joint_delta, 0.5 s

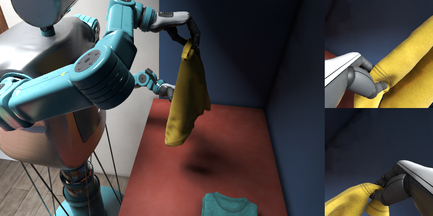R joints 121 14 -81 114 -132 96 -91, 469 34 551, 57 8 -82, 81 12 57, 0, tips 17 39 124, 21 53 126, 3 47 125. L joints -6 12 -5 127 46 -38 53, 448 102 259, 34 -93 -17, -94 -34 0, 0, tips 18 -42 122, 21 -54 126, 3 -46 123. Torso joints 366. Base. Camera 485 -675 886, -11 77 -63, 99 15 1

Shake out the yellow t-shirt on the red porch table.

R492524492493490478483500t504538480i497470484m503489493 L539513518510454452508500t503468482i497529484m502508495 B500500500
